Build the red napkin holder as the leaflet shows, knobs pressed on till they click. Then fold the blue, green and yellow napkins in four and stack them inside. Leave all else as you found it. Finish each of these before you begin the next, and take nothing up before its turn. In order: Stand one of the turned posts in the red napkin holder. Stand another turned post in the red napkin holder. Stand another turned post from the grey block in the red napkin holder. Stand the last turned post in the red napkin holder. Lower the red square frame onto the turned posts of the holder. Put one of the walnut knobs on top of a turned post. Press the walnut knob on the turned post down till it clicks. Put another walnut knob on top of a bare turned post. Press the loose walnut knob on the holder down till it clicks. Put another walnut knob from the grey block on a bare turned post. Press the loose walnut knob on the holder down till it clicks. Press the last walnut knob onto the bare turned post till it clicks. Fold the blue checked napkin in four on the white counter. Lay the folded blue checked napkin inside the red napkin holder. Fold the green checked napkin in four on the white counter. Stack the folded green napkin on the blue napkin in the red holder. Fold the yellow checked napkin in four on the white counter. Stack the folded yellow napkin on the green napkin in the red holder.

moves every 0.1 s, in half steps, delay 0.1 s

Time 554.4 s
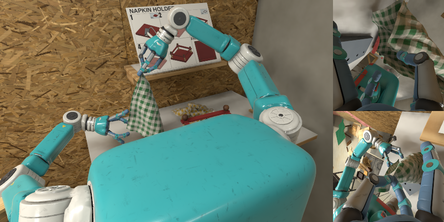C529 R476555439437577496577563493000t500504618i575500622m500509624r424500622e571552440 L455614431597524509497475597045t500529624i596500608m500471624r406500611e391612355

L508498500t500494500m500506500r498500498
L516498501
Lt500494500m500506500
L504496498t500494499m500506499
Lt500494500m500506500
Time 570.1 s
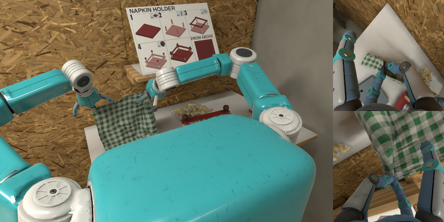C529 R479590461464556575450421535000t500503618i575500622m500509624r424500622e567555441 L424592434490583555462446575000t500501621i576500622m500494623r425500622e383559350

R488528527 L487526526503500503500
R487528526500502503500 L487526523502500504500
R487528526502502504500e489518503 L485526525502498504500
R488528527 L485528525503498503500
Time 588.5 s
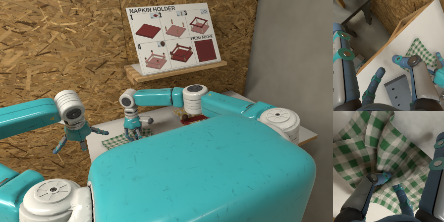C529 R456645454500600501416500446000t500498622i592500612m500511622r408500612e525584429 L418611403482591538453458578022t500518623i590500614m500482623r408500612e374563335

Rt500532465i495500504r505500504
R500504497i494500504r506500504
Ri494500504r506500504
R500506497i495500503r506500504
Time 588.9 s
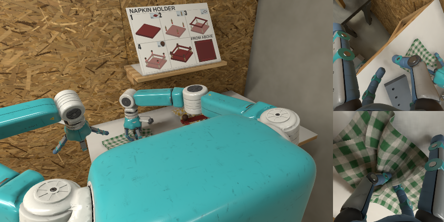C529 R456645454500600501416500446000t500498622i587500616m500511622r412500616e524584429 L418611403482591538453458578022t500518623i590500614m500482623r408500612e374563335

Ri495500503r506500503
hold
Ri496500502
Rr504500502
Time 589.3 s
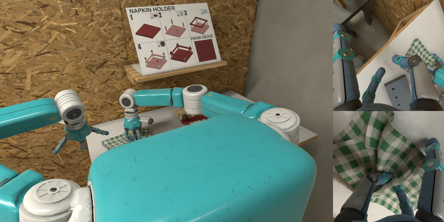C529 R456645454500600501416500446000t500498622i581500620m500511622r420500620e524584429 L418611403482591538453458578022t500518623i590500614m500482623r408500612e374563335

Ri498500501r504500502
Ri498500501
Ri498500501
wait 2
R500502497i498500500
R500498497501500501500
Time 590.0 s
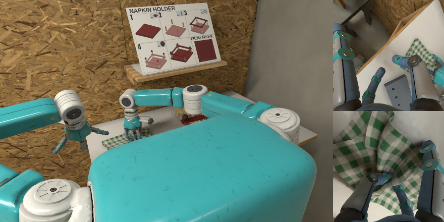C529 R456645454500600501416500446000t500498622i577500621m500511622r424500622e524584429 L418611403482591538453458578022t500518623i590500614m500482623r408500612e374563335

R501490496i498500500
R503482494504502501500
R502474491506502503500
R502468489
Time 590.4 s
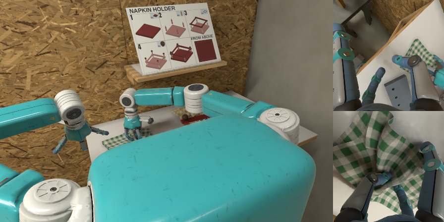C529 R456643453499600503416500446000t500498622i575500622m500511622r424500622e527582431 L418611403482591538453458578022t500518623i590500614m500482623r408500612e374563335

R505464486503500503500
R508460483
R508456483
R506454481
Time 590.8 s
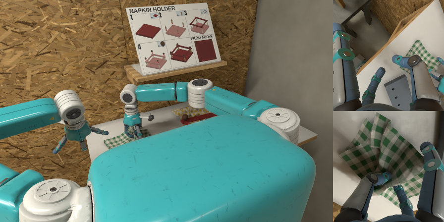C529 R457637450497600505416500446000t500498622i575500622m500511622r424500622e530579433 L418611403482591538453458578022t500518623i590500614m500482623r408500612e374563335

R506452479
R509450481
R510448480499502499500
R510446480499504499500e509466502
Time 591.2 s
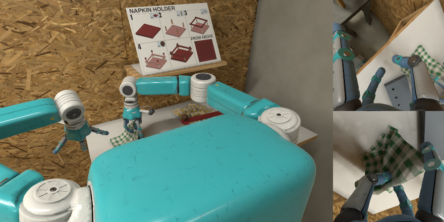C529 R459626446497600505415500447000t500498622i575500622m500511622r424500622e533573434 L418611403482591538453458578022t500518623i590500614m500482623r408500612e374563335

R512444481499504499500
R512446481497502497500
R512446481497504497500
R511444483
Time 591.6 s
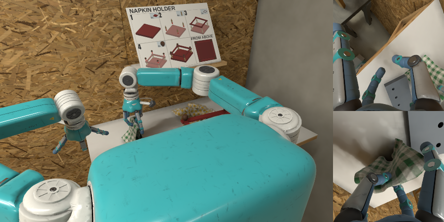C529 R461614442498600503414500449000t500498622i575500621m500511622r424500622e534566434 L418611403482591538453458578022t500518623i590500614m500482623r408500612e374563335

R514444485497504500500
R516444485496504499500
R515446487497506497500
R511450485497504497500
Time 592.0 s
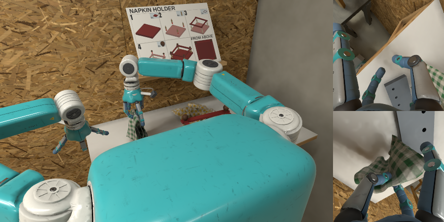C529 R464603439499600501412500452000t500498622i575500621m500511622r424500622e536560434 L418611403482591538453458578022t500518623i590500614m500482623r408500612e374563335

R509462490499504499500
R507476493
R504486496
hold
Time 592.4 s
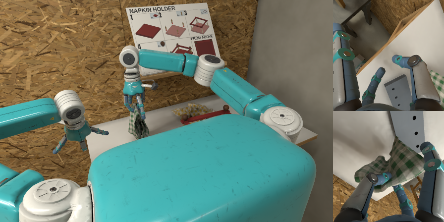C529 R466596437500600500411500454000t500498622i575500621m500511622r424500622e536557433 L418611403482591538453458578022t500518623i590500614m500482623r408500612e374563335

hold
hold
hold
hold
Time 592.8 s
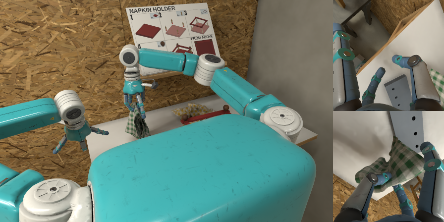C529 R466596437500600500411500454000t500498622i575500621m500511622r424500622e536557433 L418611403482591538453458578022t500518623i590500614m500482623r408500612e374563335

hold
Ri496500502r503500501
Rr505500502
hold
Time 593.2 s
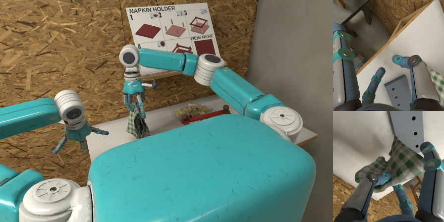C529 R466596437500600500411500454000t500498622i574500622m500511622r424500622e536557433 L418611403482591538453458578022t500518623i590500614m500482623r408500612e374563335

Rr503500501
hold
hold
hold
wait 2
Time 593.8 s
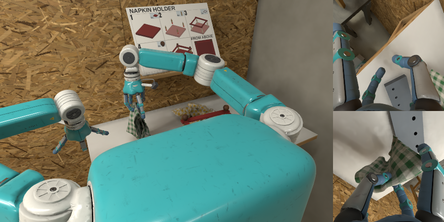C529 R466596437500600500411500454000t500498622i571500623m500511622r429500624e536557433 L418611403482591538453458578022t500518623i590500614m500482623r408500612e374563335

R508492497
R518488492e520486505
R532480486501502501500e532482510
R543470480503502503500
